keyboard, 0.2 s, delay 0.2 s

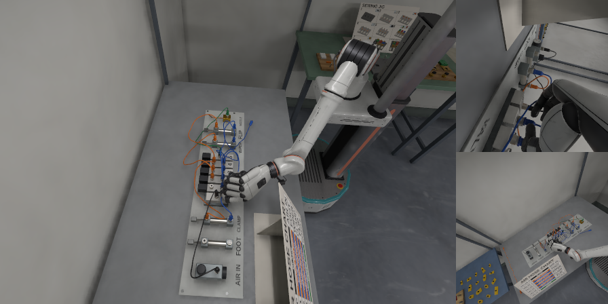R 26 822 445, -87 39 31, -37 -10 -92, 7, tips 24 47 154, 25 87 156, 9 63 101, -14 57 91, -30 55 82. Base. Camera 903, 5 80 59, 100 -6 0

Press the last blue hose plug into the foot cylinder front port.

> d15 r13 s5 z2 thumb 0 1 0 index 0 -1 0 ring 0 0 1
